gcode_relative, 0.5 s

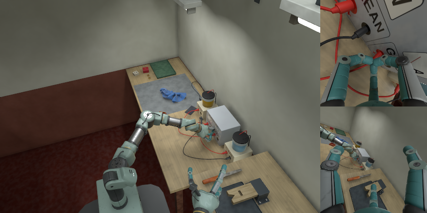R 395 -86 485, 61 79 -7, 79 -61 -1, 142, tips 0 -82 147, 71 41 147, -71 41 147. L 687 426 45, 68 1 -73, 73 0 68, 1, tips 0 6 130, 9 -5 133, -8 -4 133. Base. Camera 129 -494 1285, 17 73 -67, 95 -29 -8

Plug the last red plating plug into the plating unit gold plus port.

T2 G91 G1 X-1.2 Y0.1 Z0.5 A0.0 B0.0 C0.0 S21.2
T2 M100 (thumb) 0.0 16.0 4.4
T2 M100 (index) 17.1 -10.1 6.2
T2 M100 (middle) -19.4 -11.3 7.2
